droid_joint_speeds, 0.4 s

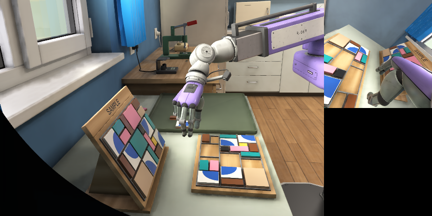R joints -28 82 85 34 -52 -54, 581 386 858, 3 9 -100, 39 92 9, 61, tips 15 10 122, 24 85 123, 6 86 123, -9 32 78, -18 32 70. Torso joints 630. Base. Camera 592 1180 1205, 9 -94 -33, -100 -8 -4

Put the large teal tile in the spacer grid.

[0.38, 0.02, 0.074, -0.13, -0.03, 0.12, 0.34, 0.000, 0.000, 0.000, 0.000, 0.000, 0.000, 0.000, 0.000, 0.000, 0.000, 0.000, 0.000, 0.000, 0.000, 0.000, 0.000, 0.000, 0.000, 0.000]
